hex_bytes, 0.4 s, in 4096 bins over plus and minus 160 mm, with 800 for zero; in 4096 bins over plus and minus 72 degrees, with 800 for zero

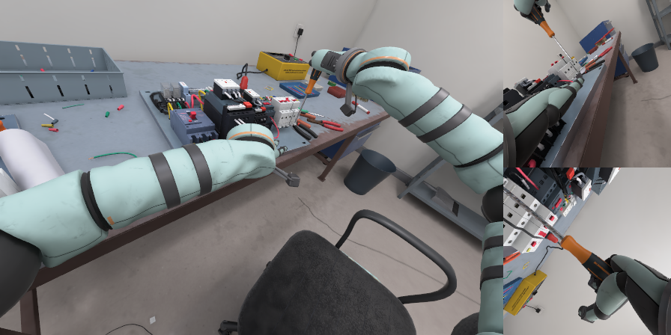R 212 80 549, 33 18 93, -93 -9 35, 2, tips -2 16 102, 16 31 57, 6 30 51. L 116 309 357, 25 94 23, -21 28 -94, 25, tips 47 -87 63, 22 -121 81, 3 -129 86. Base. Head -28 15. Camera 316, 16 65 74, 97 -24 0

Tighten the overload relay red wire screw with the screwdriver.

7689ED5DB5F271E74DF35800800800800800800800800800800800800800800800B06800800800800800800800800800800800800800800
